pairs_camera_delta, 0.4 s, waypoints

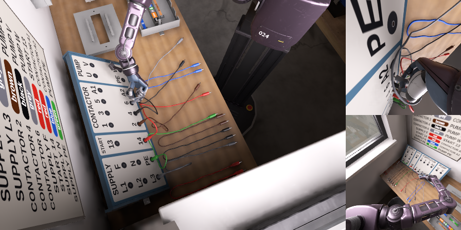R -152 -54 952, -10 99 -8, 65 13 75, 1, tips 13 30 91, 15 48 93, 6 38 52, -9 37 47, -18 35 42. Base. Camera 958, 4 -34 -94

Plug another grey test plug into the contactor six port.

position x=-16 y=+5 z=+4 rotation rx=+1.7 ry=+0.0 rz=+2.2 grip=-1 thumb thumb_x=+6 thumb_y=+27 thumb_z=-22 index index_x=+7 index_y=-27 index_z=-25 middle middle_x=+0 middle_y=+0 middle_z=+0 ring ring_x=+0 ring_y=+0 ring_z=-1 little little_x=+0 little_y=+0 little_z=+0 | base forward=+0 left=+0 turn_left=+0.0
